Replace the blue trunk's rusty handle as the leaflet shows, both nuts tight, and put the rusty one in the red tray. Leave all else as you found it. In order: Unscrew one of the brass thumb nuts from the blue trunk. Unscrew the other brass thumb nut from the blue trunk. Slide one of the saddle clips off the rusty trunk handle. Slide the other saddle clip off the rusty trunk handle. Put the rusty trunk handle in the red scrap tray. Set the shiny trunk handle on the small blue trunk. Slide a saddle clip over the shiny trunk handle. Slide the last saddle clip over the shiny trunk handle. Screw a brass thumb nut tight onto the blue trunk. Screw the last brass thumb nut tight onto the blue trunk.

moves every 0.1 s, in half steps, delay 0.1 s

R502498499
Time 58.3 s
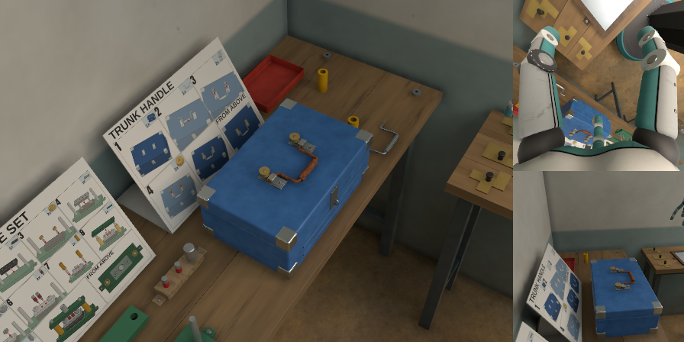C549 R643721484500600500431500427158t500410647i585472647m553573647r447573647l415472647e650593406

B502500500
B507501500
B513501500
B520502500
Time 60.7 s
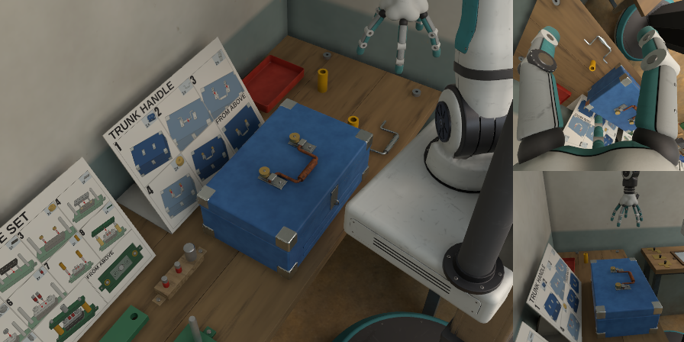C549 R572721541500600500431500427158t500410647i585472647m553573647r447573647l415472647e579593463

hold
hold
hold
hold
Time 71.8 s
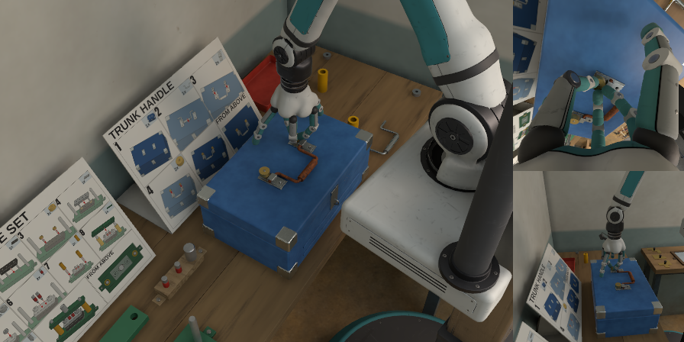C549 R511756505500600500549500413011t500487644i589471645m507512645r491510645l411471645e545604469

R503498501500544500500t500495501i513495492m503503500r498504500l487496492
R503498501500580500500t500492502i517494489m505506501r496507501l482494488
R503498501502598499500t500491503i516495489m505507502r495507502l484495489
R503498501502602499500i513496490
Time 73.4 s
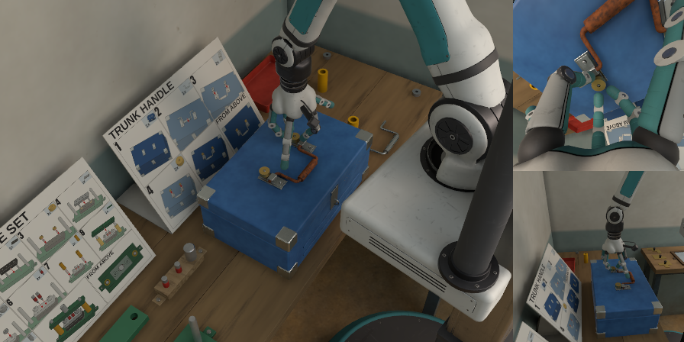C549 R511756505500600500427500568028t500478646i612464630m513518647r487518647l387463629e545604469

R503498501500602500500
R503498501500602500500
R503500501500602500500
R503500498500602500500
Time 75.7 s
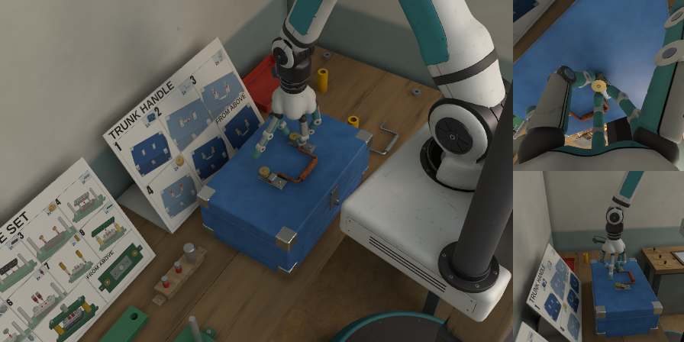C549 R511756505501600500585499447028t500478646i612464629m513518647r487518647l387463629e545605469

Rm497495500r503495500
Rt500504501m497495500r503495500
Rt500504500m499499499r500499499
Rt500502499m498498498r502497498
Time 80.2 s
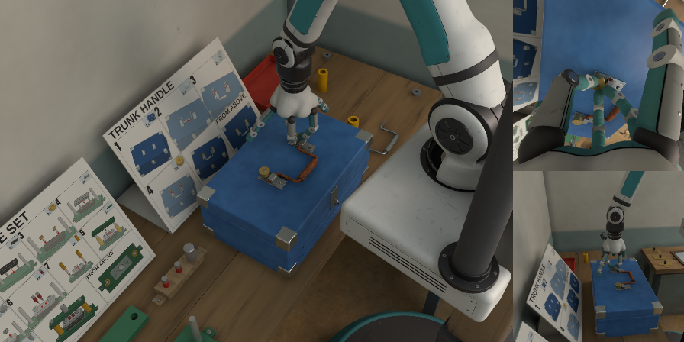C549 R511756505500600500528500404017t500483645i605466636m509513645r491513645l395466636e545604469

R503500501500602500500l495498495
R503498501500602500500i503499497l498499498
R503498501500602500500
R502498499501602502500
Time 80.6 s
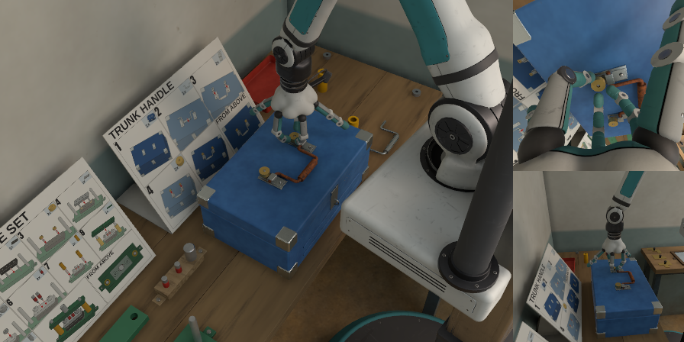C549 R511756505501600500454500411028t500478647i612464630m513517647r487518646l388463629e545604469

R502498499501602502500
R502498499500602500500i502499498
R503500501500604500500r500499500
R503500501500604500500
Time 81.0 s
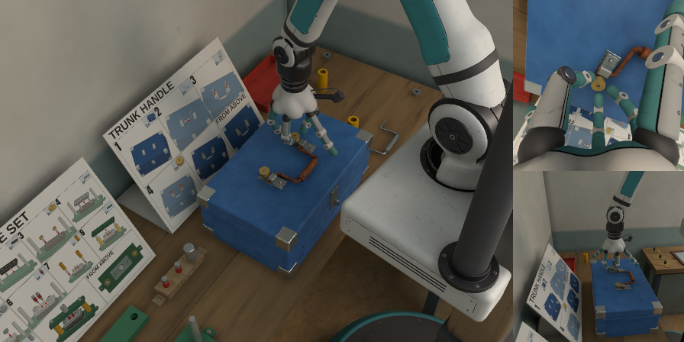C549 R511756505500600500405500469028t500477647i609465633m513517647r487518646l387463629e545604469

R504498499500602500500i504499496
R502498499500602500500
R502498499500602500500
R503498501500602500500i502499498
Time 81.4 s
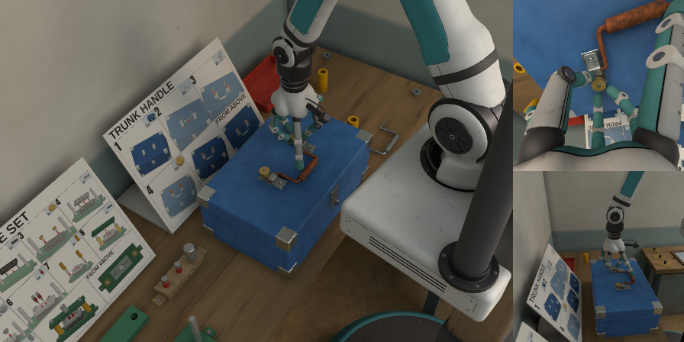C549 R511756505500600500410500544028t500477647i610464632m513517647r487518646l387463629e545604469

R503498501500602500500
R503500501500602500500
R503500501501602502500i504499496
R503498501501602502500
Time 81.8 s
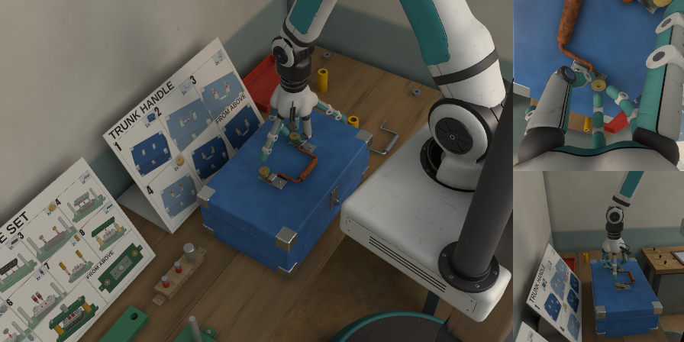C549 R511756505501600500467500594028t500477647i609464632m513517647r487518646l387463629e545604469

R502498499500602500500
R502498499500602500500
R502498499500602500500
R504498499500602500500
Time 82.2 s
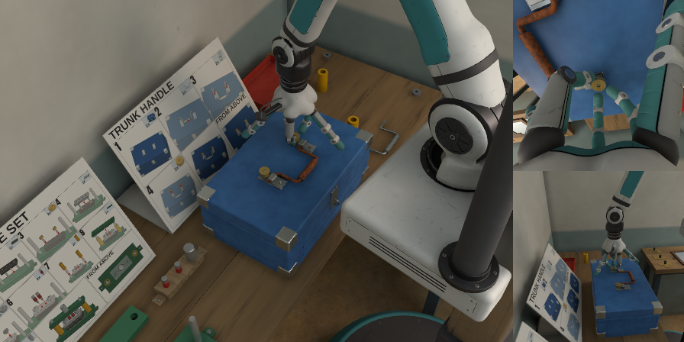C549 R511756505500600500542500591028t500477647i610464632m513517647r487518646l387463629e545604469

R503498501500602500500
R503500501501602502500
R502500499501602502500
R503500498500602500500
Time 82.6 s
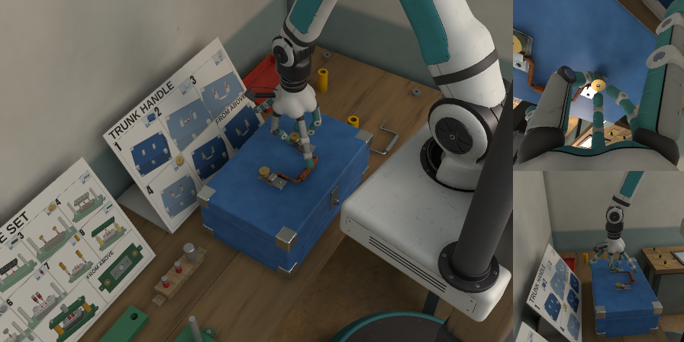C549 R511756505500600500593500536028t500477647i610464632m513517647r487518646l387463629e545604469

R502500499500602500500
R503502501500602500500
R503502501500592500500
R503500501500556500500
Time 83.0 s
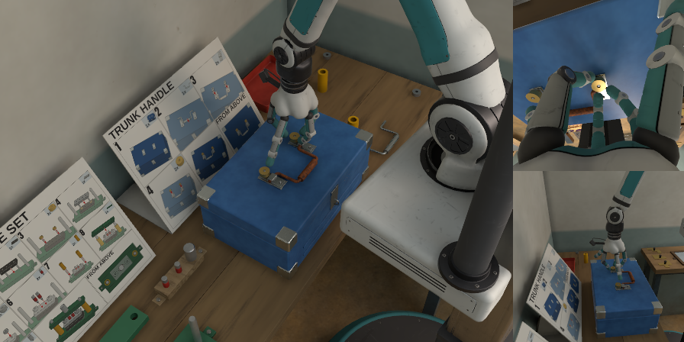C549 R511756505500600500592500461028t500477647i610464632m513517647r487518646l387463629e545604469

hold
hold
Ri503499497r500501500
Rt500504500m497497500r502498500
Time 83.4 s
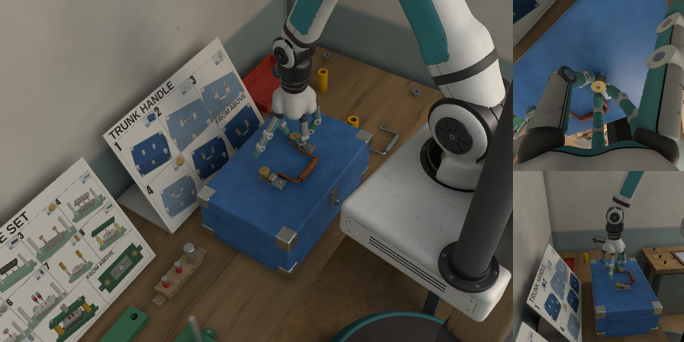C549 R511756505500600500585500447028t500477647i610464632m513517647r487518646l387463629e545605469

Rt500505500m497496500r503497500
Rt500505500m497496500
Rt500505500m497495500r503497500
Rt500501499m499499499r501500500
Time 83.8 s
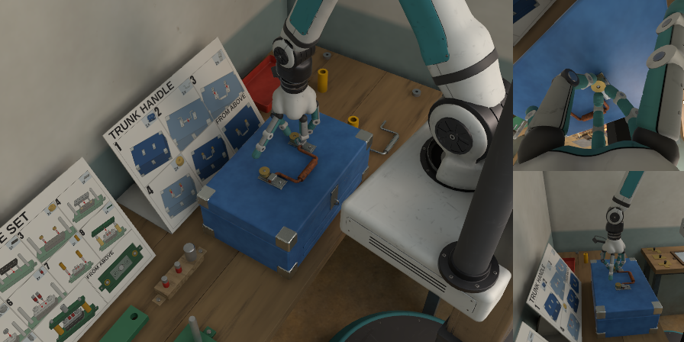C549 R511756505500600500585500447020t500482647i610464632m511514648r489515647l387463629e545604469

Rt500504497i502499498m497496497r502498498l501501501
Rt500507496i499500501m496494496r504495497l504501504
Rt500509495i496501504m495493495r504494496l506502505
R502498499500474500500t500508496i494502505l506502505
R503498498500432500500i493502505l506502505
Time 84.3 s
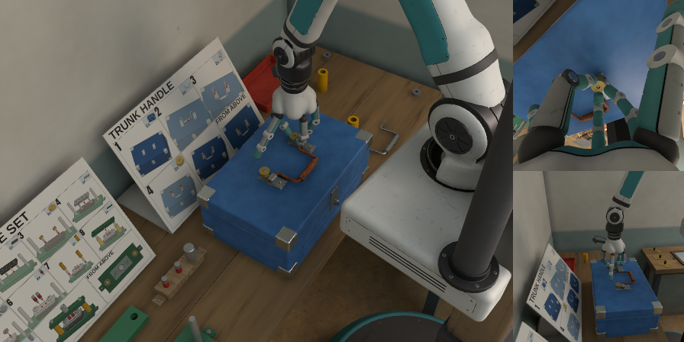C549 R511756505500600500589500454018t500483646i606465635m510514646r489514646l392465634e545605469

R503500498500406500500i494502505r504495497l506502505
R503500498500398500500i494502504l506502505
R503500498500398500500t500504498m497496498r503498499l506502504
R503500498500398500500i499500500l503501502
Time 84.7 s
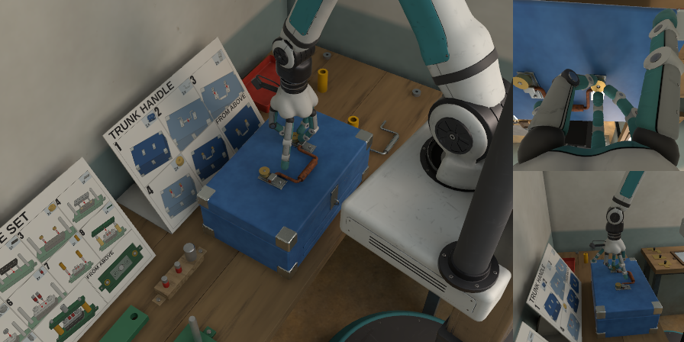C549 R511756505500600500597500525018t500483646i599468640m510514646r489514646l399467639e545604469

R503500498500398500500i500500499l500500499
R503500501500398500500i499500500l501500500
R503500501500396500500
R504500499497396499500
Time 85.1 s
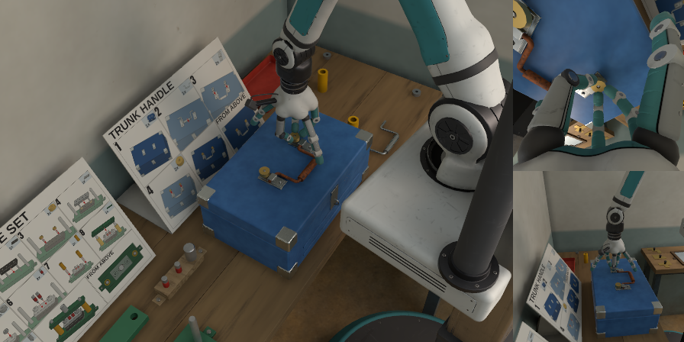C549 R511756505500600501551499586019t500483646i598468640m510514646r489514646l401468639e545604469

R504500499497398499500
R502500499500398500500
R502500499500398500500
R504500499500398500500
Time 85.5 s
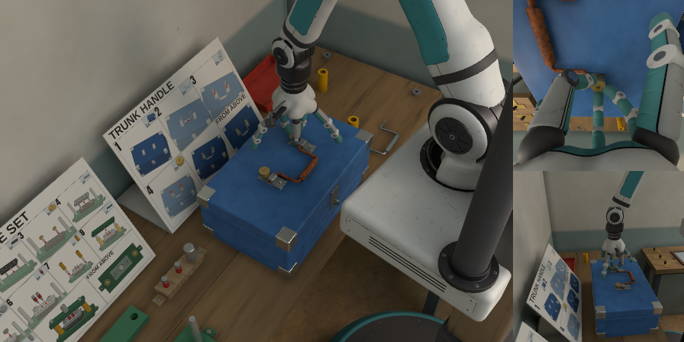C549 R511756505500600500477500597019t500483646i598468640m510514646r489514646l401468640e545604469

R504500499500398500500i501500500
R503500501500398500500
R503500501498398501500
R503500501498398501500r504498498
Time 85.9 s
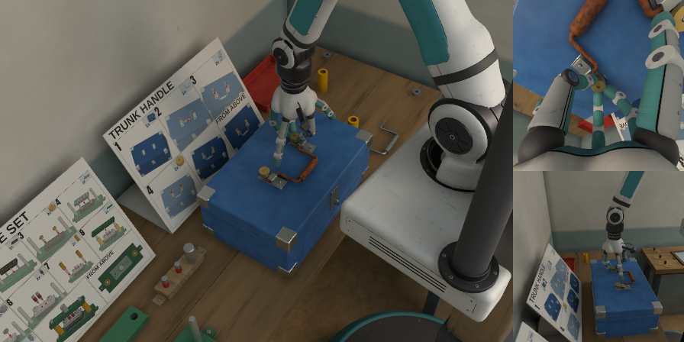C549 R511756505500600500416500554019t500483646i599468640m510514646r489514646l401468640e545604469

R503500501500398500500
R502500499500396500500
R502500499500396500500
R503500501500398500500
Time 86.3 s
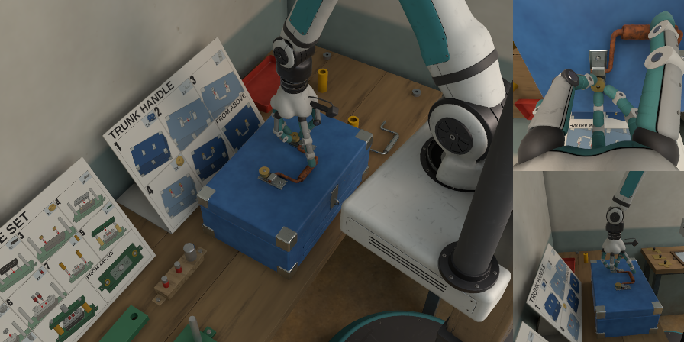C549 R511756505500600500402500479019t500483646i599468640m510514646r489515646l401468640e545604469

R503500501500398500500
R502500499500398500500
R502500499500398500500
R503500501500398500500
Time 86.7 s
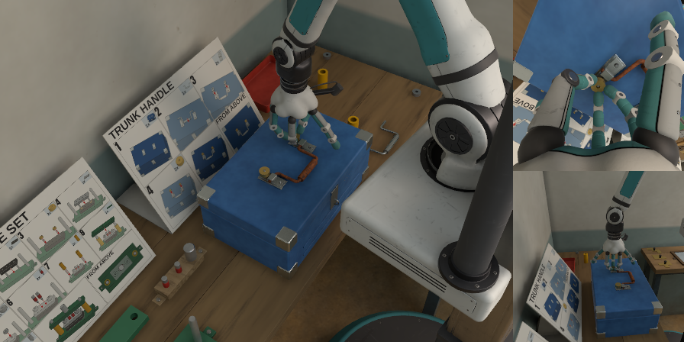C549 R511756505501600500445500417019t500483646i599468640m510514646r489514646l401468640e545604469

R503500501500398500500
R502500499500398500500
R502500499501396502500
R503500501499398503500
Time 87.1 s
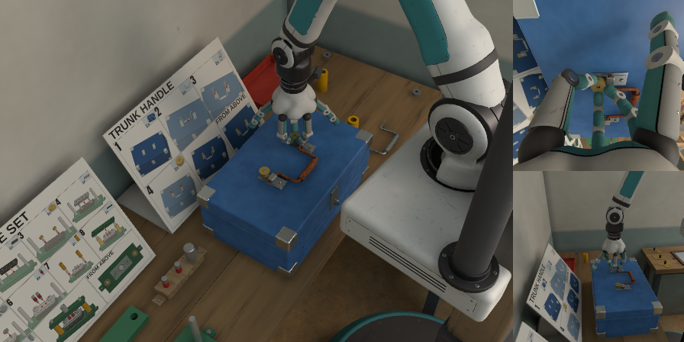C549 R511756505500600500519500402019t500483646i599468640m510514646r490514646l401468640e545604469

R503500501500428500500
R502502499500470500500
hold
hold
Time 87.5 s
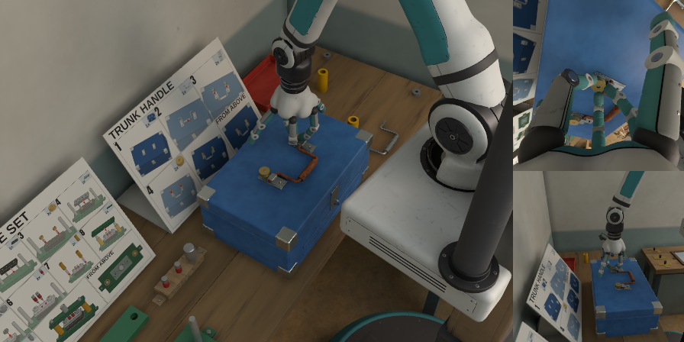C549 R511756505500600500549500413019t500483646i599468640m510514646r490514646l401468640e545604469

R503498501t500505498i499500500l502501501
R502494499500508500500t500502499m498498499r501499499l501500501
R502496499500544500500t500499500i501500500m501500500r500501500l499500500
R503498501500582500500i501500500m501501500l499500499
R503498501500600500500t500498500r498501500
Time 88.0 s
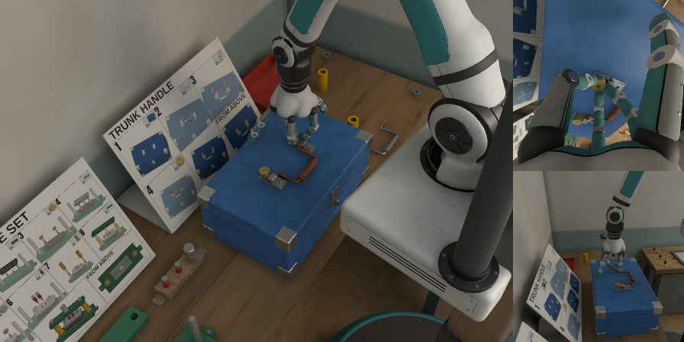C549 R511756505500600500529500404019t500482646i600467640m511513646r490514645l401468640e545604469

R502498499500602500500m500502500r498502500
R502498499500602500500t500498500m501502500r498502500
R503498501502602499500t500498500i503499497m502503500l496499498
R503498501502602499500i508497494r499501501l491497494
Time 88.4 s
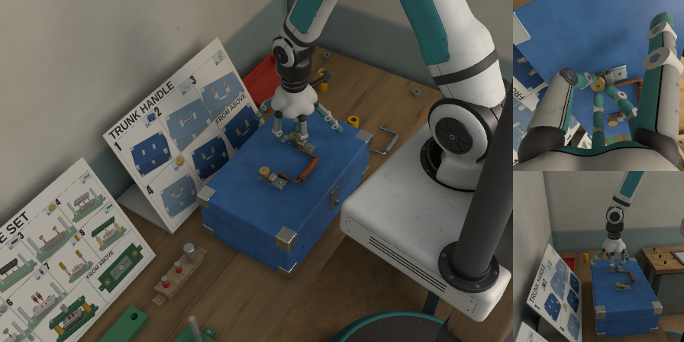C549 R511756505500600500454500411023t500480646i599468641m512515646r488516645l401468639e545604469

R502500499501602502500t500499500i510497493m501502500r499501501l490496493
R502500499501602502500t500499500i510497492l491497493
R503498501500602500500i507498494l494498495
R503498501500602500500
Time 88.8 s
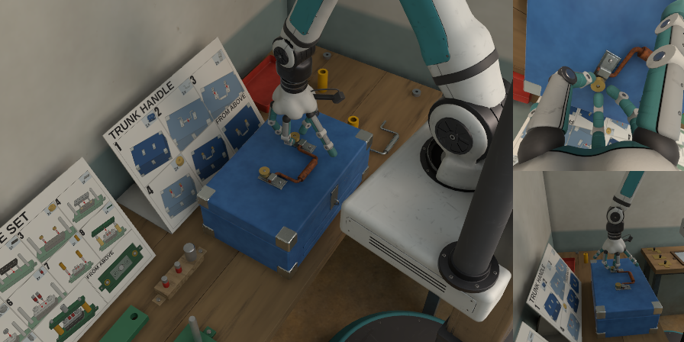C549 R511756505500600500405500469027t500479646i608465633m513517646r487517646l391464632e545604469

R503498501500604500500l498499498
R503498501500602500500i503499497l498499498
R503498501500602500500
R502500499500602500500l499500499
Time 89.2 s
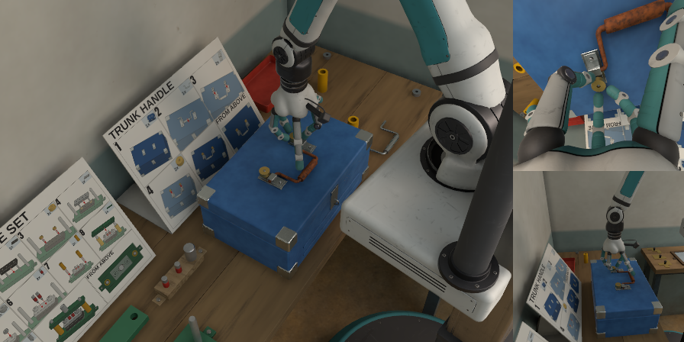C549 R511756505501600500410501544027t500478646i612464630m513517646r487517646l388463630e545604469

R502500499501602502500i502499498
R503498501501602502500
R503498501500602500500
R503498501500602500500i501500499
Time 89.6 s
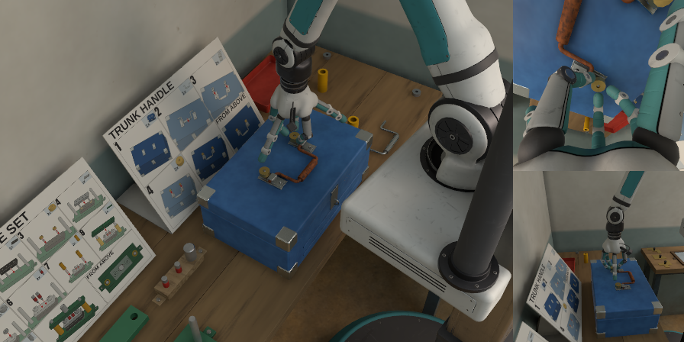C549 R511756505500600500467500594027t500478646i612463630m513517646r487517646l387463629e545604469

R502498499500602500500
R502498499500602500500
R503498501500602500500
R504498499501602502500i502499498
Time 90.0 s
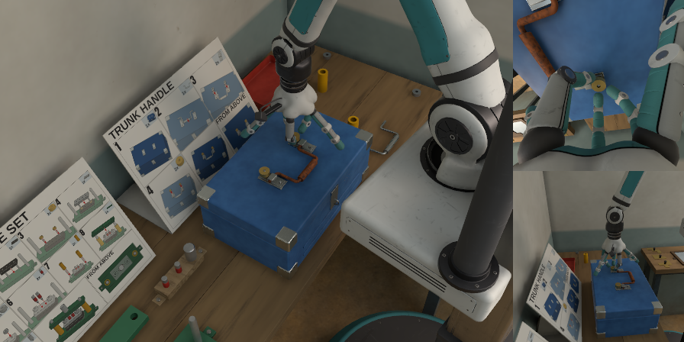C549 R511756505501600500542500591027t500478646i611464631m513517646r487517646l387463629e545604469

R504498499501602502500
R502498499500602500500
R502500499500602500500i501500499
R502502499500602500500
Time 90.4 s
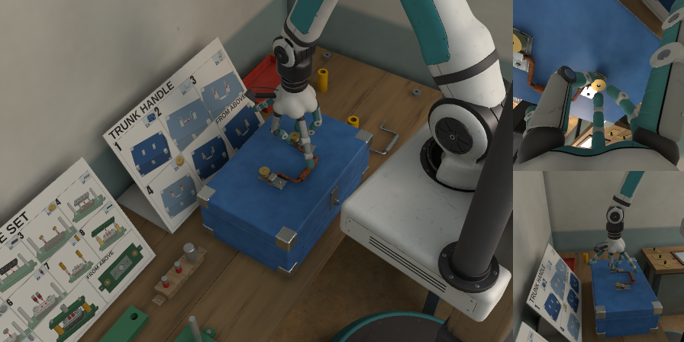C549 R511756505500600500593500536027t500478646i613463629m513517646r487517646l387463629e545604469

R503502501500604500500
R503502501500602500500
R503502501500592500500
R502500499502556499500
